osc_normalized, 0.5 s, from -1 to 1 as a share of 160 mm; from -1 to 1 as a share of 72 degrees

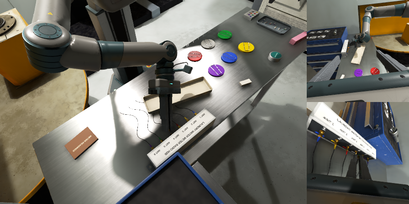R 713 -312 46, 60 -57 -56, -6 -73 68, 8. L 646 164 292, -6 -92 -38, -100 4 5, 128. Camera 901 -471 600, -46 30 -84, 67 74 -10

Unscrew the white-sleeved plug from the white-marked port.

[0.072, -0.008, 0.344, 0.326, -0.027, -0.004, 0.99, -0.001, -0.001, 0.000, 0.000, 0.000, 0.000, -1.00]
